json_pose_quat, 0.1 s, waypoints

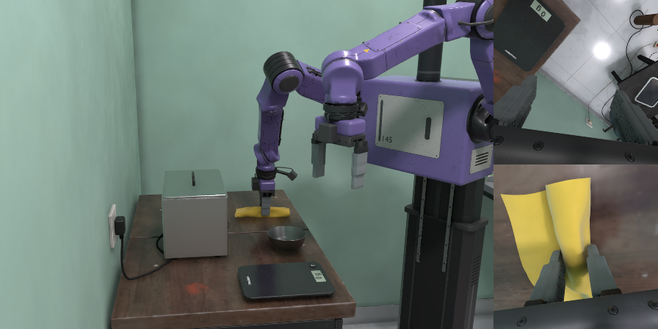R 224 -462 26, -10 -15 -98, 54 82 -17, 30. L 524 101 321, 0 0 -100, 0 100 0, 94. Base. Camera 1327 778 622, -62 -74 -26, -77 64 0
{"right": {"position": [0.224, -0.462, 0.026], "rotation": [0.025, -0.287, -0.954, 0.084], "gripper": 0.030}, "left": {"position": [0.524, 0.101, 0.321], "rotation": [0.000, 0.000, -1.000, 0.000], "gripper": 0.094}, "base": [0.000, 0.000, 0.000]}

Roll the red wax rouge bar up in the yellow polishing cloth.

{"right": {"position": [0.224, -0.462, 0.025], "rotation": [0.025, -0.287, -0.953, 0.090], "gripper": 0.017}, "base": [0.000, 0.000, 0.001]}
